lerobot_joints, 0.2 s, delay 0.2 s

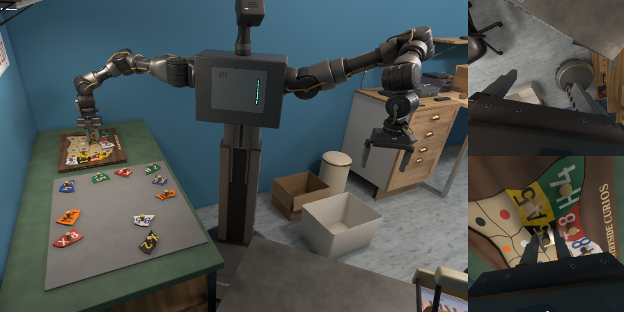R joints 89 124 -119 74 -61 8 20, -27 -780 33, 0 0 -100, -37 93 0, 30. L joints -12 118 6 120 -69 19 129, 360 522 257, 0 0 -100, 0 -100 0, 110. Torso joints 792. Base. Camera 1286 155 718, -88 -12 -46, -16 99 4
{"right_j1.pos": 89.4, "right_j2.pos": 123.8, "right_j3.pos": -119.5, "right_j4.pos": 73.6, "right_j5.pos": -61.3, "right_j6.pos": 8.4, "right_j7.pos": 20.1, "right_grip.pos": 27, "left_j1.pos": -12.4, "left_j2.pos": 118.0, "left_j3.pos": 5.8, "left_j4.pos": 120.5, "left_j5.pos": -68.8, "left_j6.pos": 19.4, "left_j7.pos": 128.7, "left_grip.pos": 100, "t1.pos": 792.1, "forward.pos": 0.0, "left.pos": 0.0, "turn_left.pos": 0.0}

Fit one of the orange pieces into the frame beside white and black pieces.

{"right_j1.pos": 86.3, "right_j2.pos": 124.6, "right_j3.pos": -114.7, "right_j4.pos": 76.3, "right_j5.pos": -63.4, "right_j6.pos": 8.4, "right_j7.pos": 21.5, "right_grip.pos": 27, "left_j1.pos": -12.4, "left_j2.pos": 118.0, "left_j3.pos": 5.8, "left_j4.pos": 120.4, "left_j5.pos": -68.8, "left_j6.pos": 19.4, "left_j7.pos": 128.6, "left_grip.pos": 100, "t1.pos": 792.2, "forward.pos": 0.0, "left.pos": -0.1, "turn_left.pos": 0.0}
